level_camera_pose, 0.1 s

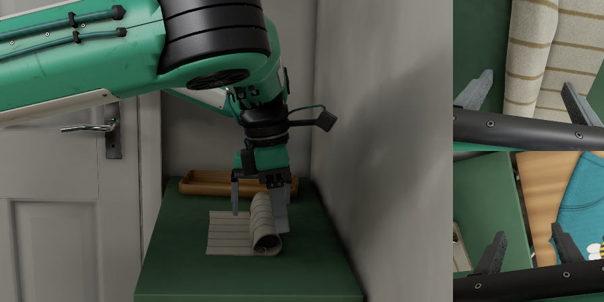R 86 328 907, 17 99 0, -1 0 -100, 60. L 74 426 1220, 0 100 1, -100 0 3, 92. Base. Camera 1332, 0 24 97, 100 -1 0
R522582477517599500499500400060 L519606555500600501400500503092 B500500500

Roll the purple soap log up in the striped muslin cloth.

R521582477 L518613555500600501400500503092
